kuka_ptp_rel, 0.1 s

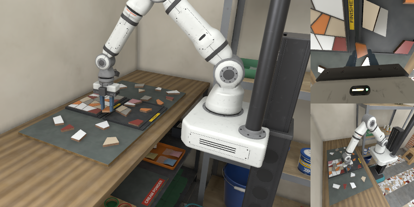R joints -13 40 108 0 32 93, 562 117 66, 0 1 -100, -99 -16 0, 34. Torso joints 591. Base. Camera -115 985 573, 41 -82 -40, -89 -46 4

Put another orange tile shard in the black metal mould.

PTP_REL {A1 1.06, A2 -0.06, A3 1.03, A4 0.35, A5 -1.06, A6 0.80}
GRIP(27.6)
